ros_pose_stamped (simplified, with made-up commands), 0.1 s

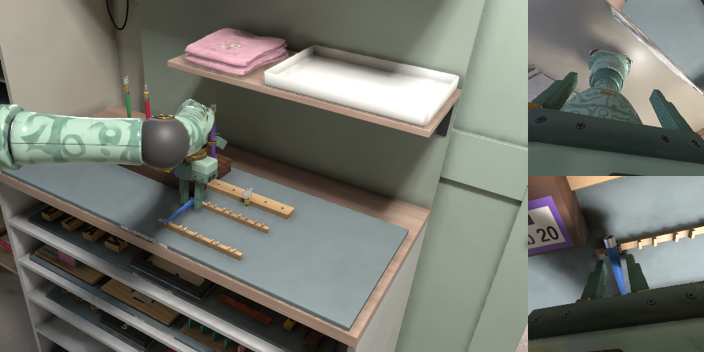R 388 -529 896, -8 4 -100, -40 -92 0, 30. L 349 -2 1213, 0 0 -100, 0 -100 0, 110. Base. Camera -634 -789 1609, 85 7 -52, 11 -99 5
right_pose: {position: {x: 0.3879, y: -0.5293, z: 0.8958}, orientation: {x: -0.978, y: 0.206, z: 0.045, w: 0.009}}
right_gripper: {position: 0.0300}
left_pose: {position: {x: 0.3487, y: -0.0016, z: 1.2132}, orientation: {x: 1.000, y: 0.000, z: 0.000, w: 0.000}}
left_gripper: {position: 0.1100}
base: {forward: 0.0000, left: 0.0000, turn_left: 0.000}

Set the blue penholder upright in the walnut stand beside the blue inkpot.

right_pose: {position: {x: 0.3896, y: -0.5309, z: 0.8942}, orientation: {x: -0.978, y: 0.206, z: 0.044, w: 0.009}}
left_pose: {position: {x: 0.3489, y: -0.0014, z: 1.2131}, orientation: {x: 1.000, y: 0.001, z: 0.000, w: 0.000}}
base: {forward: -0.0001, left: -0.0001, turn_left: 0.000}
